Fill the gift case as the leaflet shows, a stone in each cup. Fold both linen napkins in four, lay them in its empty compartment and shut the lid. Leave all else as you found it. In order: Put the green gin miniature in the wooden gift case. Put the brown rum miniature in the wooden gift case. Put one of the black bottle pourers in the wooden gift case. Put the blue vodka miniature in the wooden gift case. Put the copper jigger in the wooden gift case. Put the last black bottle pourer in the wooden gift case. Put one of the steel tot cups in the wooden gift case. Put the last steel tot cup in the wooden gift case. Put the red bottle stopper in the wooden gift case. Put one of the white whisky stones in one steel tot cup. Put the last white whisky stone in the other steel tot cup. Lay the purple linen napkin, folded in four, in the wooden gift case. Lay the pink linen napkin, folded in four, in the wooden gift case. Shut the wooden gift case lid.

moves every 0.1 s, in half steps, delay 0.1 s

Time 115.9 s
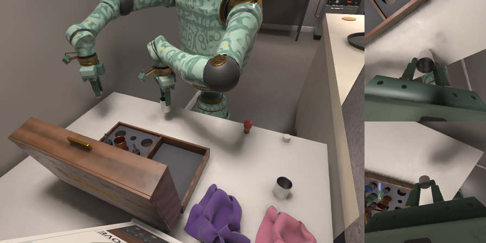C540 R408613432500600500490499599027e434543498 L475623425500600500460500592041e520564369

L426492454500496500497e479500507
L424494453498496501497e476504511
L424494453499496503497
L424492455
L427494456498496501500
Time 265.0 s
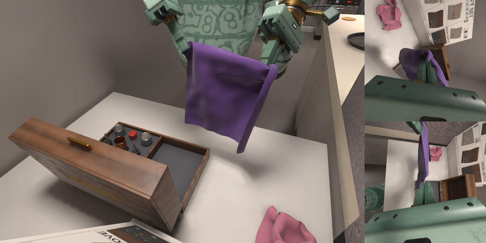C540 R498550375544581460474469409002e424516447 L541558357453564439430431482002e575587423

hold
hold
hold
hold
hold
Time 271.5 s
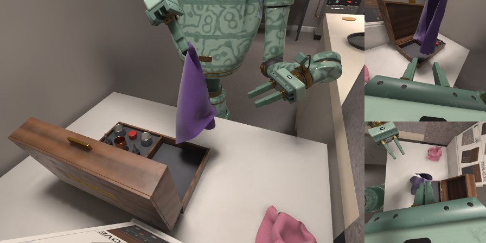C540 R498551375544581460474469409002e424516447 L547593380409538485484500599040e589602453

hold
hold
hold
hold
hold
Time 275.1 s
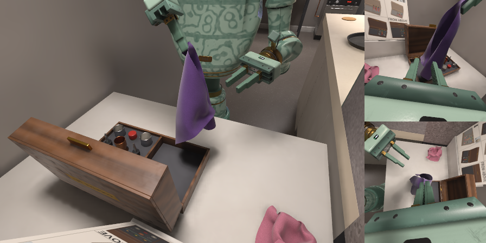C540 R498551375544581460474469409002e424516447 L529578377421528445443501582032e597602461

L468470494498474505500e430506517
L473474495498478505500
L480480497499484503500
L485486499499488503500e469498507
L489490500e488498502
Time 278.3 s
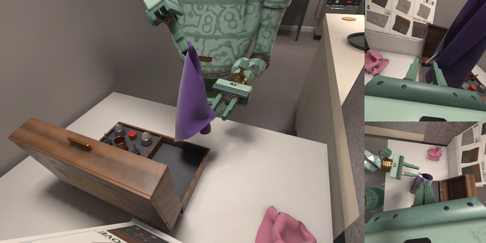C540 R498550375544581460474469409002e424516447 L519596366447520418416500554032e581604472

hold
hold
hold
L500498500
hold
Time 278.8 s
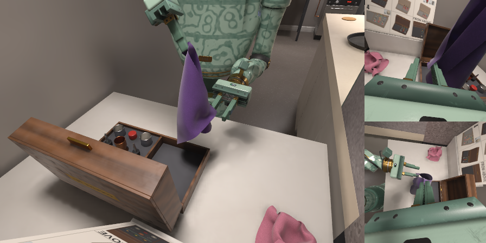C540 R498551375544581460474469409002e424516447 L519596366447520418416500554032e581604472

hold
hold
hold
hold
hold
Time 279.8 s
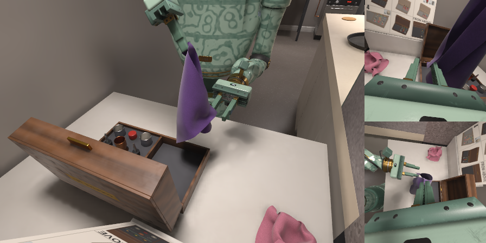C540 R498551375544581460474469409002e424516447 L519596366447520418416500554032e581604472

hold
hold
L498498501500500500492
L494498502
L492498501500500500492
L494498500
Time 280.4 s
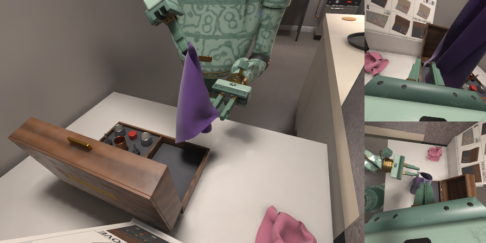C540 R498551375544581460474469409002e424516447 L518595366447521418416500554024e580604472

L496498501500500500493
hold
L500498500500500500497
hold
L500500500500500500497
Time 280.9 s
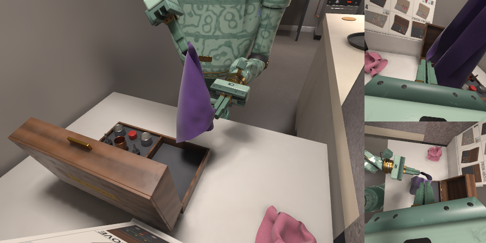C540 R498551375544581460474469409002e424516447 L517595366447521418416500554002e579604472

hold
hold
hold
hold
hold
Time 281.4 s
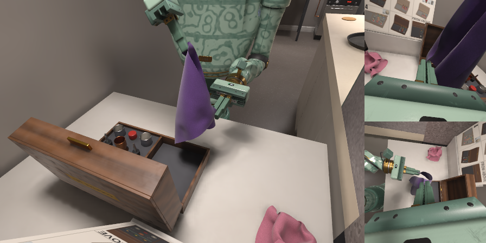C540 R498551375544581460474469409002e424516447 L517595366447521418416500554002e579604472

hold
hold
hold
hold
hold
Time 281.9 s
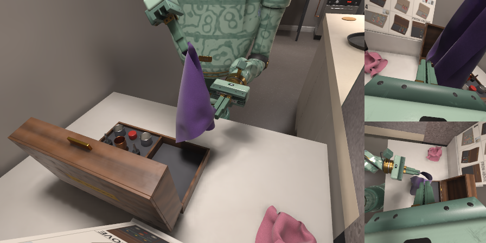C540 R498551375544581460474469409002e424516447 L517595366447521418416500554002e579604472

hold
hold
hold
hold
hold
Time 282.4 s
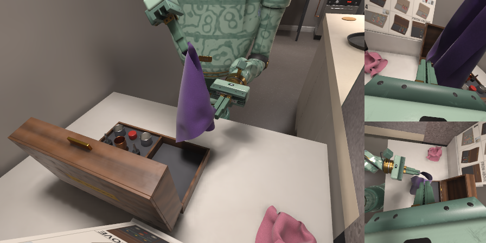C540 R498551375544581460474469409002e424516447 L517595366447521418416500554002e579604472

R501502502 L506494500500502494500
R501506502 L514486497500506487500
R502510499 L519482493499510479500
R502512499 L524478491497512475500
R503514501 L524476491499512473500
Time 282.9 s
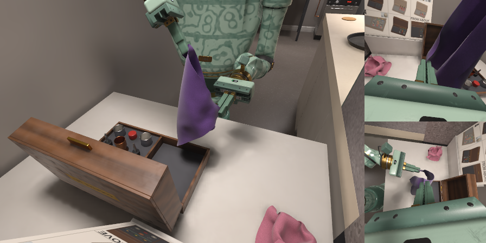C540 R498552375544581460474469409002e424517447 L520592364446526420420511558002e583604467

R503514501 L524476491499512473500
R503514501 L524476491499512473500
R503514501 L526476490499512473500
R503514501 L526474490498514471500
R503514501 L526476490498514471500
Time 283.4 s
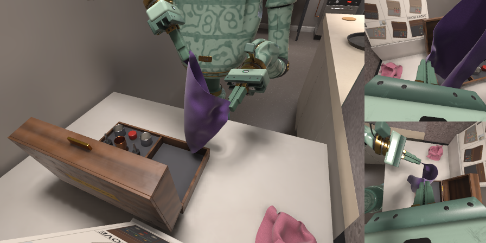C540 R499556375544581460474469409002e424519447 L527586362445539426432531566002e594602454

R503514501 L524476491499512473500
R501514502 L526474490499512473500
R501514502 L526474490499514473500
R503514501 L526476490499514473500
R503514501 L526476490499512473500
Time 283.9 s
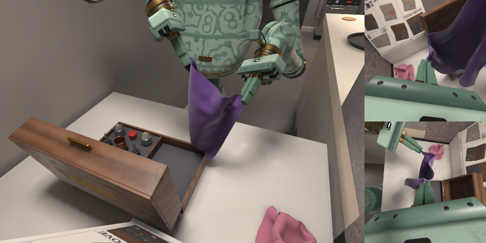C540 R499561375544581460474469409002e424521447 L534579359448552432451548573002e602595439

R503514501 L526476490499512473500
R501512502 L526476490499512473500
R503514501 L526476490498512471500
R503514501 L529474492498514471500
R503514501 L527474492499514473500
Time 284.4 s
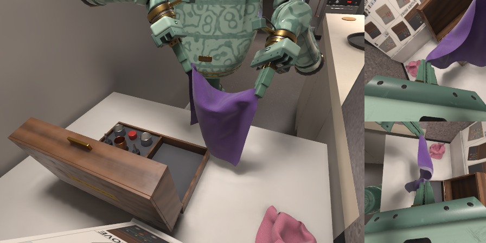C540 R500565375544581460474469409002e424524446 L542573356456563436474559576002e609586426

R501512502 L524478491498512477500
R501510502 L521482493497508480500e506476476
R501508502e500498500 L515486495499506485500
L509490497500506489500
R501500502 L506494500
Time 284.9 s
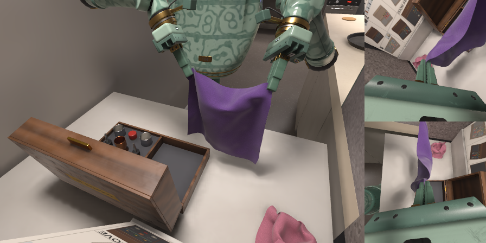C540 R500568375544581460474469409002e424525446 L547568354463570439492563577002e612578419

L503498501499500498500
hold
hold
hold
hold
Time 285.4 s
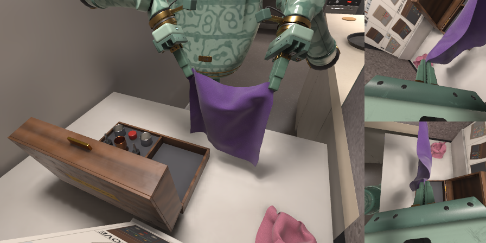C540 R500568375544581460474469409002e424525446 L548568354464570439494564577002e613576418

hold
Le472520506
Le445538511
Le433540514
Le429536515
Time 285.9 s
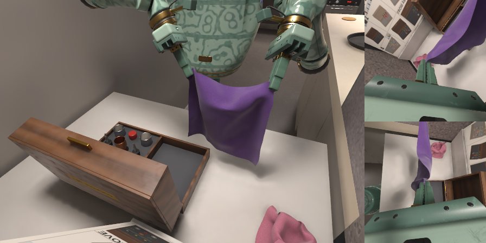C540 R500568375544581460474469409002e424525446 L548568354463570439494563577002e607580419

Le425530516
Le433524514
hold
hold
hold
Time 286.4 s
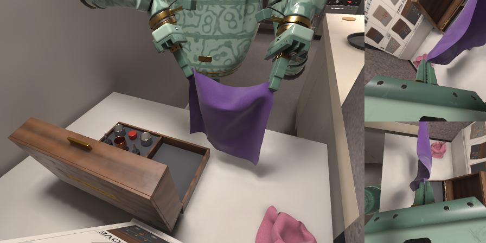C540 R500568375544581460474469409002e424525446 L548568354464570439494564577002e591587423

hold
hold
hold
hold
R515502499 L515502499
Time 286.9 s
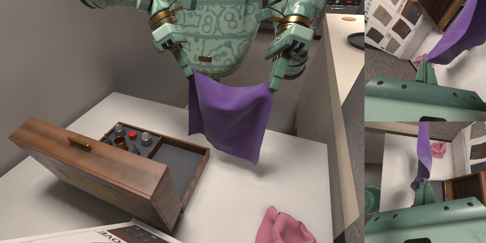C540 R500568375544581460474469409002e424525446 L548568354464570439494564577002e591587423

R531506497 L532506495e516504509
R545510496 L550510492500502500500e526506514
R556512497 L562514490e535506515
R561514497 L566516489e538504516
R558514496 L564516490e536502517
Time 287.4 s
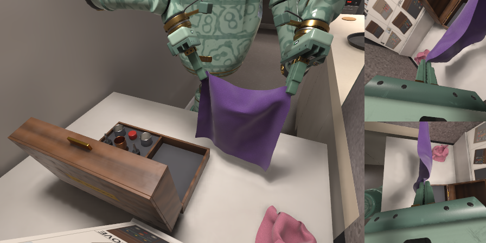C540 R511570374544581460474469409002e430526442 L559570351463570439494563577002e597588425

R558514496 L564514490e531502516
R556512497 L562514488e528502513
R544508499 L546510492e520500510
R527504499 L530506495e513500506
R511502502 L513502500499500498500
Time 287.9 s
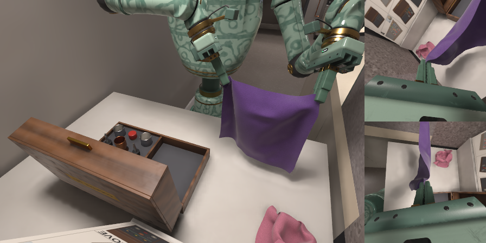C540 R525574373544581460474469409002e442528436 L575574348463570439494563577002e605589429

hold
hold
hold
hold
hold
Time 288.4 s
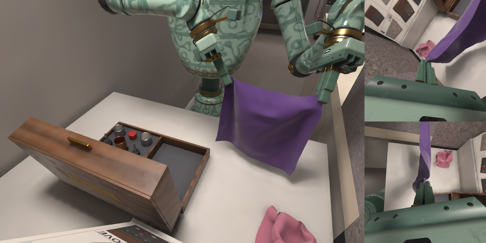C540 R526574373544581460474469409002e443528436 L576574348464571439495564577002e606589429

hold
hold
hold
hold
hold
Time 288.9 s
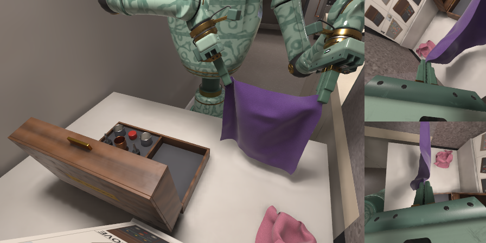C540 R526574373544581460474469409002e443528436 L575574348464571439495564577002e606589429

hold
hold
hold
hold
hold
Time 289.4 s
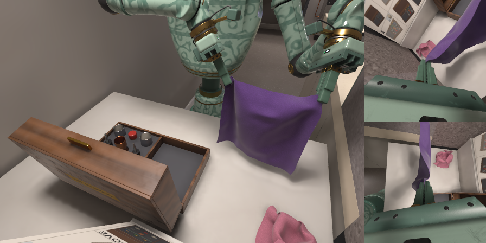C540 R526574373544581460474469409002e443528436 L575574348464571439495564577002e606589429

hold
hold
hold
hold
hold
